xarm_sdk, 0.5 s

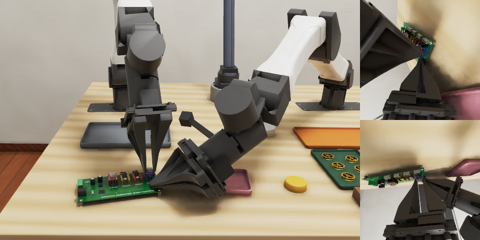R 451 -232 33, 61 11 -78, -19 98 -1, 14. L 481 -219 19, 24 -81 -54, -12 53 -84, 1. Camera 1031 -228 361, -92 8 -38, 8 100 2
right.set_servo_cartesian([450.5, -231.8, 32.8, -179.4, 38.5, -168.4])
right.set_gripper_position(161)
left.set_servo_cartesian([480.5, -219.1, 18.6, -122.7, 1.8, -164.9])
left.set_gripper_position(13)

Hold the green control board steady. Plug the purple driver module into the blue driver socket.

right.set_servo_cartesian([450.7, -231.8, 31.4, -179.4, 38.0, -168.5])
right.set_gripper_position(110)
left.set_gripper_position(24)
